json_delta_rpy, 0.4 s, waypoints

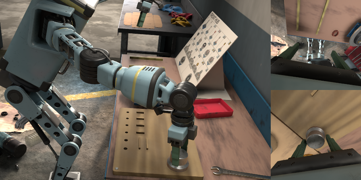R 539 -684 38, 8 -4 -100, 47 88 0, 66. L 419 226 210, -24 -27 -93, 5 -96 27, 110. Base. Camera 346 -1474 654, 4 89 -45, 100 -1 7

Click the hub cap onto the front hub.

{"right": {"position": {"x": 0.5, "y": 0.6, "z": -1.5}, "grip": 0.24}, "left": {"position": {"x": 0.1, "y": 0.0, "z": -0.1}}, "base": {"forward": 0.0, "left": -0.1, "turn_left": 0.0}}
